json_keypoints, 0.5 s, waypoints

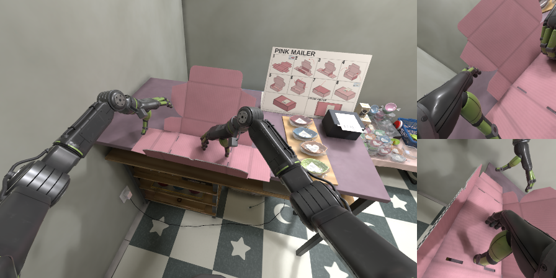R 566 1 816, 2 1 -100, 37 93 1, 80, tips 15 -1 124, 21 94 125, 4 94 125, -13 95 121, -28 95 107. L 666 245 877, 18 -10 -98, -84 50 -21, 96, tips 15 36 106, 21 -130 107, 4 -130 108, -13 -131 104, -30 -123 86. Base. Head 3 46. Camera 75 5 1368, 71 3 -70, 5 -100 0
{"right": {"points": [564.0, 0.3, 936.3, 547.6, -45.8, 815.8, 584.5, 47.5, 816.9], "thumb": [15.0, -1.4, 123.9], "index": [21.4, 94.2, 125.4], "middle": [4.5, 93.7, 124.8], "ring": [-12.6, 94.8, 121.3], "little": [-27.8, 95.3, 106.5]}, "left": {"points": [644.7, 257.2, 994.6, 617.5, 273.7, 865.1, 715.2, 215.9, 889.2], "thumb": [15.1, 36.4, 106.3], "index": [21.2, -129.5, 107.0], "middle": [4.1, -130.1, 108.3], "ring": [-12.6, -131.2, 104.1], "little": [-30.3, -123.1, 85.8]}, "base": [0.0, 0.0, 0.000], "head": [0.050, 0.800]}

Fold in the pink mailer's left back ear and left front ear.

{"right": {"points": [562.2, 0.2, 921.7, 544.2, -46.0, 801.8, 580.3, 45.8, 801.6], "thumb": [17.1, 3.5, 125.1], "index": [21.2, 93.8, 125.5], "middle": [4.9, 98.8, 126.4], "ring": [-12.6, 94.6, 121.3]}, "left": {"points": [636.9, 262.1, 980.4, 609.4, 278.7, 851.1, 707.2, 221.1, 874.9], "thumb": [14.6, 36.3, 107.0], "index": [21.1, -129.0, 107.6], "middle": [4.0, -130.2, 108.2], "ring": [-12.5, -131.2, 104.1], "little": [-30.9, -124.8, 83.4]}, "base": [0.1, 0.1, 0.000]}
